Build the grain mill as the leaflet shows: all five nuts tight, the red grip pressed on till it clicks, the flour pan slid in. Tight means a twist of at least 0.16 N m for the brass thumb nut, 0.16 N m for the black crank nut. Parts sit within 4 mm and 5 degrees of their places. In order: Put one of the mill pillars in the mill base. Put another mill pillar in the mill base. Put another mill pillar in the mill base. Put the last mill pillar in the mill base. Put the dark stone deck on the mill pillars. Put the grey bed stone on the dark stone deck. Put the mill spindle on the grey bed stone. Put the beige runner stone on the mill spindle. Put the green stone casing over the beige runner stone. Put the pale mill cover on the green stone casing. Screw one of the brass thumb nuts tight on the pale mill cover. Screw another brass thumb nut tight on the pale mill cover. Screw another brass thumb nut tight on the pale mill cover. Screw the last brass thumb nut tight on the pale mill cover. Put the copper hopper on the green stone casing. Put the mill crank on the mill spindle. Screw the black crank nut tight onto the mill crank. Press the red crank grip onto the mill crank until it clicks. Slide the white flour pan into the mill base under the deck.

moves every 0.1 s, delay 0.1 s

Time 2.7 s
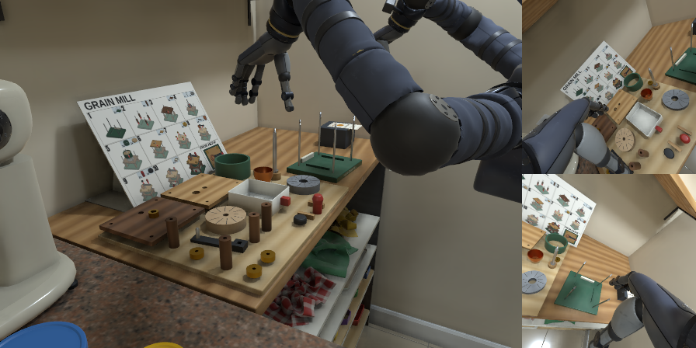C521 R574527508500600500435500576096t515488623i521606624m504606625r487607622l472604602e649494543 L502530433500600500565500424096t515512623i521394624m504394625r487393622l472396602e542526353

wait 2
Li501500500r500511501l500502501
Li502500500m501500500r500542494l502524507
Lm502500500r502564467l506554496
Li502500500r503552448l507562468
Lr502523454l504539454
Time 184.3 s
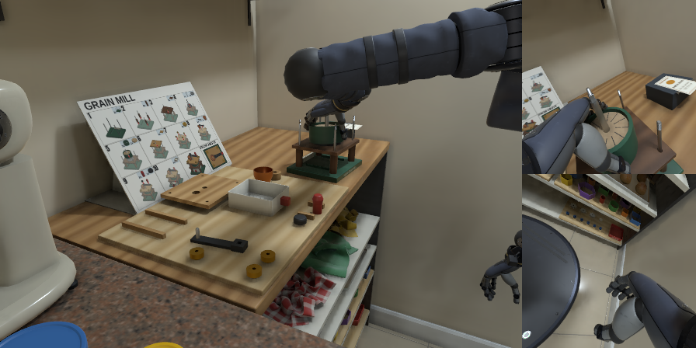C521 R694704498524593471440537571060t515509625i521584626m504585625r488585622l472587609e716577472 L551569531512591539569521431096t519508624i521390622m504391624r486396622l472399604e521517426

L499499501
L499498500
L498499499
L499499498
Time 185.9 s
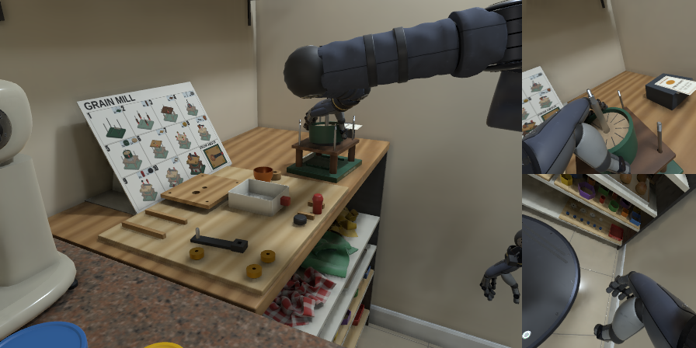C521 R694704498524593471440537571060t515509625i521584626m504585625r488585622l472587609e717577471 L550569531512591539569520431096t519508624i521390622m504391624r486396622l472399604e521516426

L501502499
hold
hold
Lt499471502i497520505m503512501r501506501
hold
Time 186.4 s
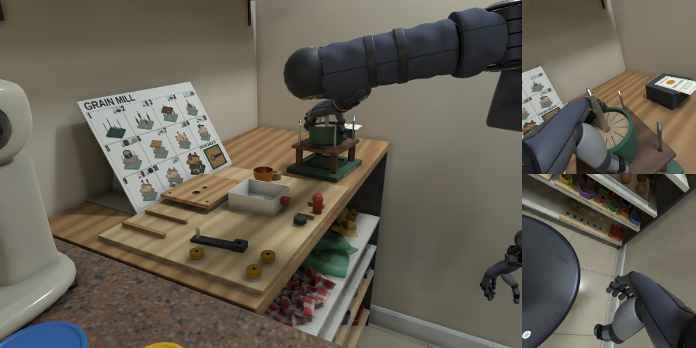C521 R694704498524593471440537571060t515509625i521584626m504585625r488585622l472587609e717577471 L551569531512591539569521431096t519508624i521390622m504391624r486396622l472399604e521516426

hold
L501501500501500500500
L501502499502499501500
L501502499503498502500
L501502499504498502500
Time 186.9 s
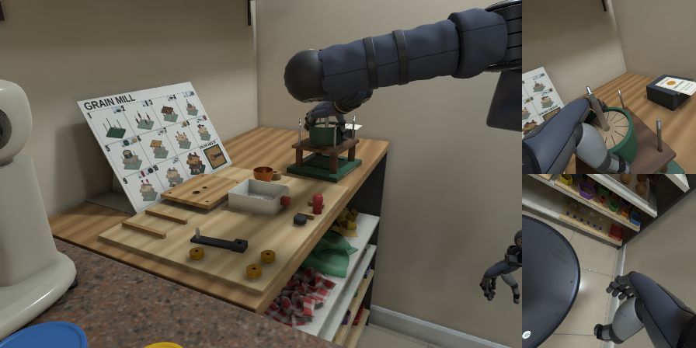C521 R694704498524593471440537571060t515509625i521584626m504585625r488585622l472587609e716577472 L551570531511590541569523432096t519508624i521390622m504391624r486396622l472399604e521517426

L501502499503499502500
L500501499503499501500
hold
Lr501507502
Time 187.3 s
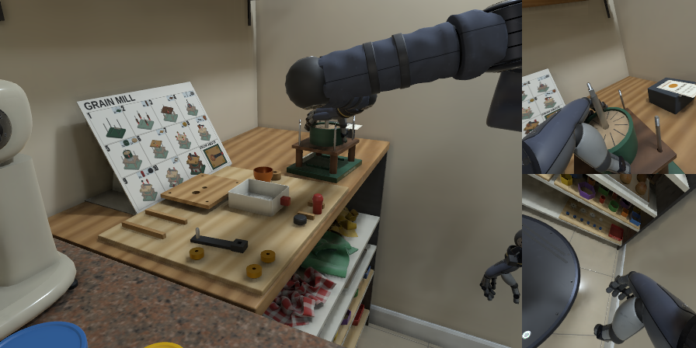C521 R694704498524593471440537571060t515509625i521584626m504585625r488585622l472587609e717577471 L551570530507588547570529435096t519508624i521390622m504391624r486396622l472399604e521520425

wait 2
L500500500t499485502i498510503m501506501r501503501l500499500
Lt500499500i500500501m500500501r500500499
Lt500502500i500498499m500498499r500498500
Lt499503500i500498499m500498498r500497500l500498499
Lt499503500i500497498m500497497r500496499l500497498
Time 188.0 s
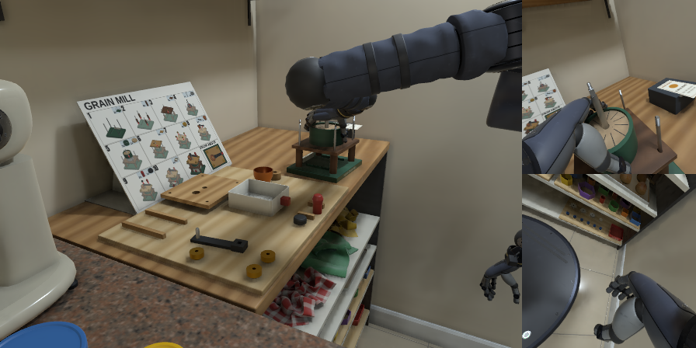C521 R694704498524593471440537571060t515509625i521584626m504585625r488585622l472587609e717577471 L551570530507588547570529435096t519510623i522388621m504389624r486395621l472398604e522521425

Lt499506498i500493495m500492495r500492496l500491494
Lt498514493i500493495m500491494r501492495l500492494
Lt497511493i499497498m500495497
Lt497505496i499503501m500501500l500496497
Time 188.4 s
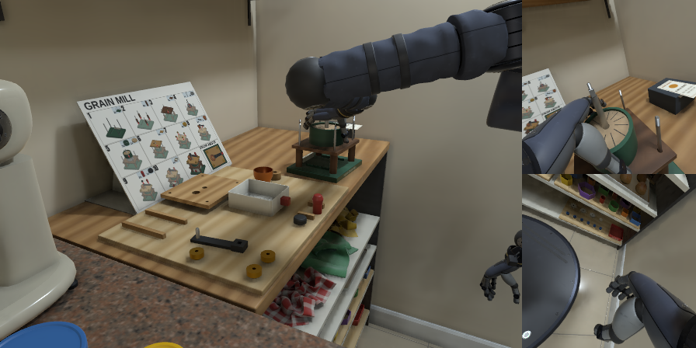C521 R694704498524593471440537571060t515509625i521584626m504585625r488585622l472587609e717577472 L551570530507588547570529435096t518515622i522383618m504384620r486389619l472394601e522521425

Lt499499500i500505503m500504503
Lt502498501l499496497
Li500501501
Lt499499500
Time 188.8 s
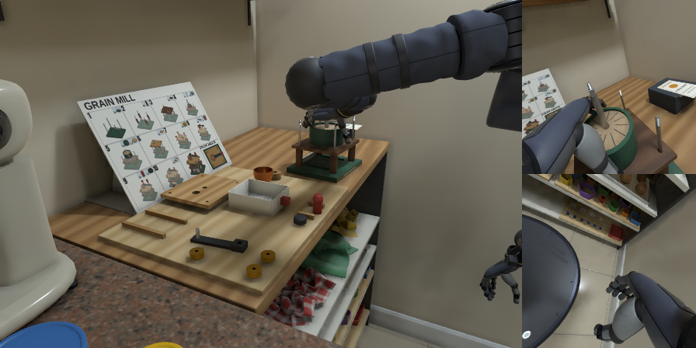C521 R694704498524593471440537571060t515509625i521584626m504585625r488585622l472587609e717577472 L551570530507588547570529435096t515523618i521385618m504383619r487384616l472389598e521521425

Ll500499499
hold
hold
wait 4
L500495500
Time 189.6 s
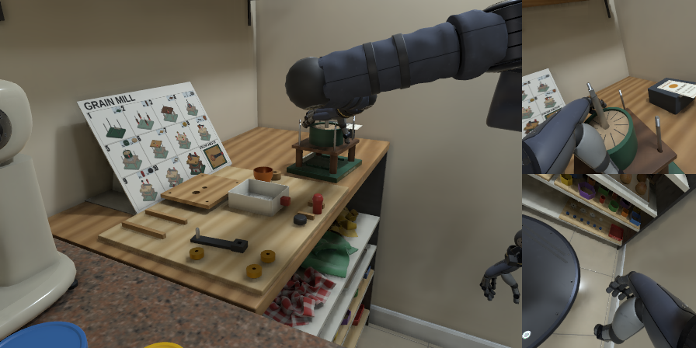C521 R694704498524593471440537571060t515509625i521584626m504585625r488585622l472587609e717577471 L551570530507588547570529435096t515521618i521385619m504384620r487384616l472390598e521521425

L500486500
L500475500500500501500e497485501
L500464500e497478503
L500458500e497476502
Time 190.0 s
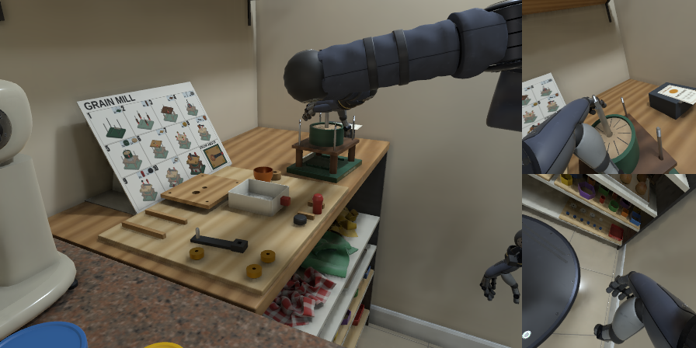C521 R694704498524593471440537571060t515509625i521584626m504585625r488585622l472587609e716577472 L551563530506588547570529435096t515521618i521385619m504384620r487384616l472390598e521517425

L501457500e497478500
L501463500e498481500
L499473500e498484499
L499484500
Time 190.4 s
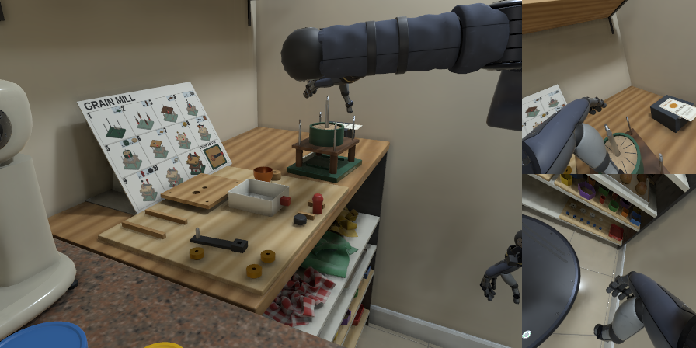C521 R694704498524593471440537571060t515509625i521584626m504585625r488585622l472587609e716577472 L551546530506588547570529435096t515521618i521385619m504384620r487384616l472390598e519508425

L500494500
hold
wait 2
Ll499497498
Lt500499501i499502501m500507501r500501500
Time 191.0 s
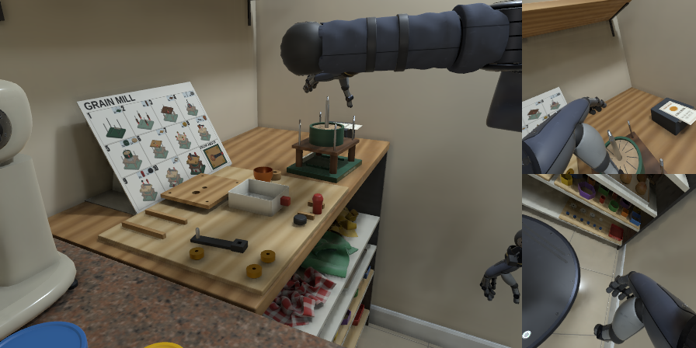C521 R694704498524593471440537571060t515509625i521584626m504585625r488585622l472587609e717577471 L551543530506588547570529435096t515521618i521385619m504384620r487384616l472390598e519505425

Lt500497503i497504503m500536498r500522504l500506504
Lt500492504i495507504m501559481r501560490l503539510
Lt500491504i495508503m502560460r502569465l507568491
Li497507503m502536461r503549449l506562464
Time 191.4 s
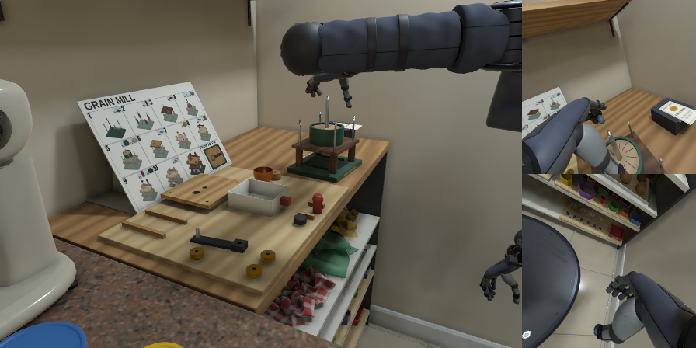C521 R694704498524593471440537571060t515509625i521584626m504585625r488585622l472587609e717577471 L551543530506588547570529435091t515517621i517390622m504432611r487427616l474412607e519505425

Li499503501r502519463l503535456
Ll502507470
Lm500501494r500501494l502501491
Lt500501500r500500495l500499496
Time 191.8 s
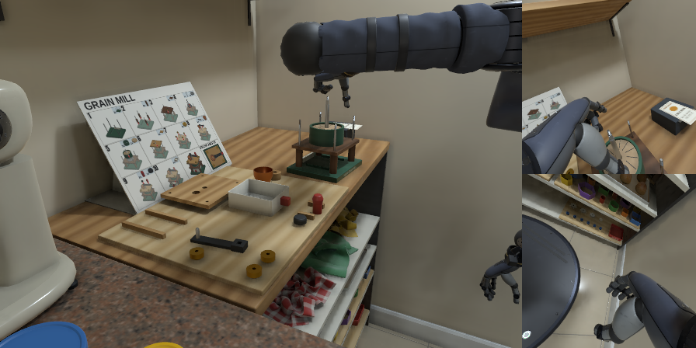C521 R694704498524593471440537571060t515509625i521584626m504585625r488585622l472587609e717577471 L551543530506588547570529435072t515512623i515394624m506455579r490460571l478462564e519505425

Ll500500498
hold
hold
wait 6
L499490500499501500500t500499500
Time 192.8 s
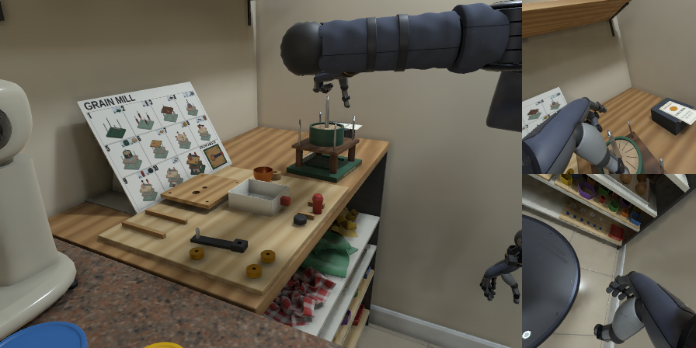C521 R694704498524593471440537571060t515509625i521584626m504585625r488585622l472587609e717577471 L551543530506588547570529435072t515513623i515394624m506456575r490460566l479461560e519505425

L496481500498503501500t500496501i500504501
L487475499496507504500i500508502
L476475497494511505500t500492501i500509501
L465486495494514506500t500492501i500507501e498482476
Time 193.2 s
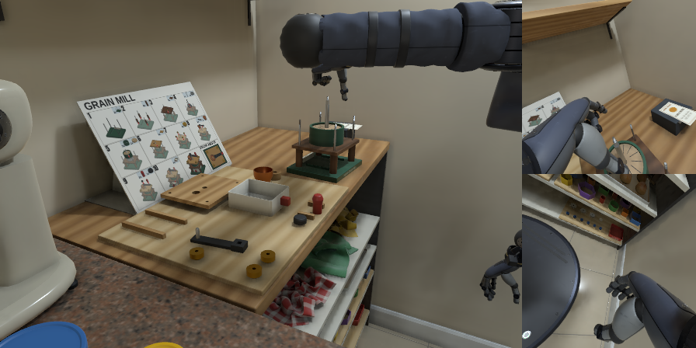C521 R694704498524593471440537571060t515509625i521584626m504585625r488585622l472587609e717577471 L548536530506590543566529430068t515510624i515398625m506456575r490460566l479461560e519501423

L457500494494515507500t500490500i500505500e498490474
L453512494494515508500t500495500i500506500e499496479
L453519493494515508500t500493500i500509500
L454521491495514508500t500494500i500505500
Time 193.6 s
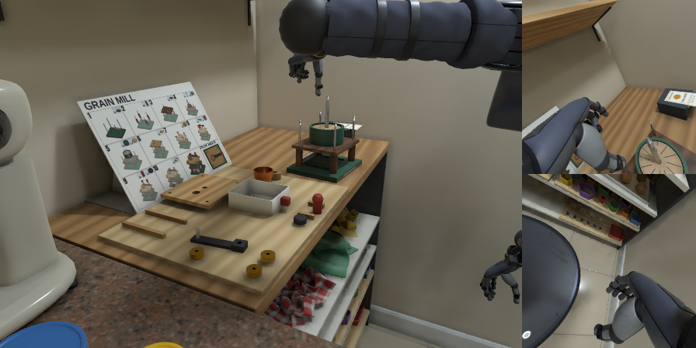C521 R694704498524593471440537571060t515509625i521584626m504585625r488585622l472587609e716577472 L534534528506594534549527417054t515500624i515406625m506456575r490460566l479461560e518496413

L455522488495513509500t500491500i500505500
L456522484496512509500t500495500i500505500
L456522482496511509500t500496500
L457522480496510510500t500496500i500505500
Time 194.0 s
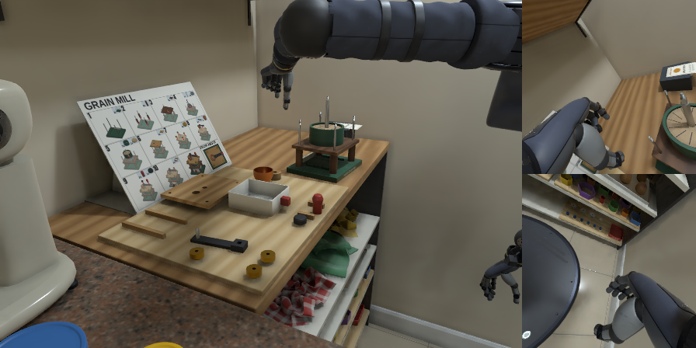C521 R694704498524593471440537571060t515509625i521584626m504585625r488585622l472587609e716577472 L511545522500597525525525406041t515491624i515415625m506456575r490460566l479461560e518497407

L459522478496510511500t500496500i500505500e501506491
L461521476496509511500t500496500
L461521474497509511500t500497500
L463521471497509511500t500494500i500507500m500500499l500500499
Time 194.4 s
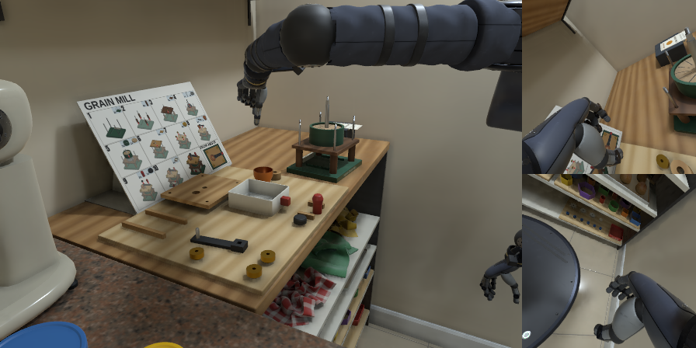C521 R694704498524593471440537571060t515509625i521584626m504585625r488585622l472587609e716577472 L492554512488597520508521403034t515487624i515421625m506456575r490460566l479461560e518501403

L463520468497509511500t500499500i500501500l501500500
L465518466498510511500i500499500
L467516464499510511500m500500501
L470514461499511511500e503509484
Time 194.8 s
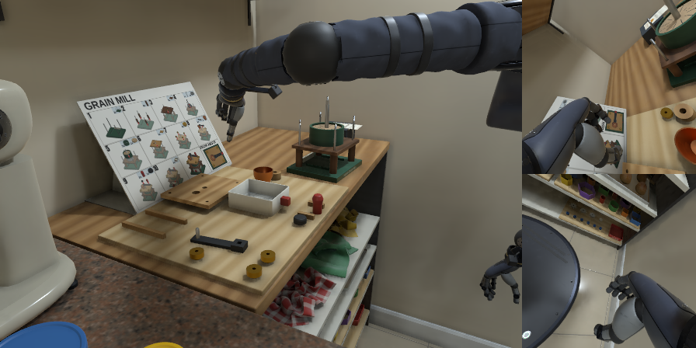C521 R694704498524593471440537571060t515509625i521584626m504585625r488585622l472587609e716577472 L476563499476595519491518402030t515484624i515423625m506456574r490460566l479461560e519507397

L472513458499511511500e505507481
L475511455499512511500e505507481
L477510453500513511500
L479513453501513511500
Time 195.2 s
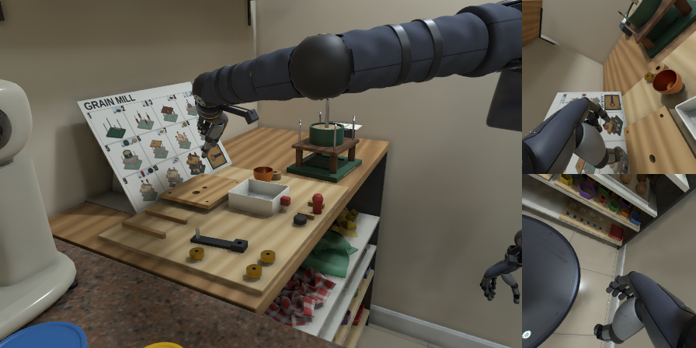C521 R694704498524593471440537571060t515509625i521584626m504585625r488585622l472587609e716577472 L463568481464591523473514405032t515485624i515421625m506456575r490460566l479461560e521511389

L482519456501513510500
L486527464502512510500
L489533474502510509500
L494530486501507506500
